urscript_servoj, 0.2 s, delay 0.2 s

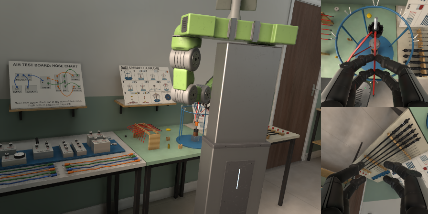R joints 43 -5 60 89 114 155 12, 428 -519 378, 35 -31 -88, 53 84 -9, 39, tips 18 -28 147, 18 27 146, -18 27 146, -18 -27 146. L joints -51 7 65 40 112 122 -74, 508 -152 293, 46 12 -88, 25 -97 0, 0, tips 18 7 146, 18 -7 146, -18 -7 146, -18 7 146. Torso joints 748. Base. Camera -1026 612 639, 94 -27 -22, -26 -96 7
servoj([0.7509, -0.0874, 1.0407, 1.5495, 1.9979, 2.7067, 0.2124]) # right
rq_move(175) # right
set_thumb([0.018, -0.028, 0.147]) # right
set_index([0.018, 0.027, 0.146]) # right
set_middle([-0.018, 0.027, 0.146]) # right
set_ring([-0.018, -0.027, 0.146]) # right
servoj([-0.8828, 0.1290, 1.1361, 0.6998, 1.9515, 2.1334, -1.2907]) # left
rq_move(255) # left
set_thumb([0.018, 0.007, 0.146]) # left
set_index([0.018, -0.007, 0.146]) # left
set_middle([-0.018, -0.007, 0.146]) # left
set_ring([-0.018, 0.007, 0.146]) # left
set_torso([0.748])
set_base([0.000, 0.000, 0.0000])

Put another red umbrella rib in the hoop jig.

set_index([0.018, 0.028, 0.147]) # right
set_middle([-0.018, 0.028, 0.147]) # right
set_ring([-0.018, -0.028, 0.147]) # right
servoj([-0.8763, 0.1332, 1.1199, 0.7023, 1.9641, 2.1161, -1.2816]) # left
set_thumb([0.018, -0.005, 0.139]) # left
set_index([0.018, 0.012, 0.137]) # left
set_middle([-0.018, 0.010, 0.137]) # left
set_ring([-0.018, -0.011, 0.137]) # left
